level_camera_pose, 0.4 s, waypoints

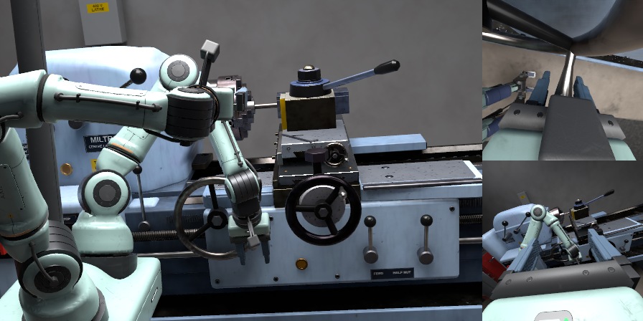R -67 201 1137, 12 7 99, 99 9 -12, 94. L -27 671 1479, 6 94 34, 100 -3 -8, 49. Camera 1510, -2 27 96, 100 9 0
R483550534512507599599509488094 L493668620506594534600497492049

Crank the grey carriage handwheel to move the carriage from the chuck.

L493668620506594534600497492045
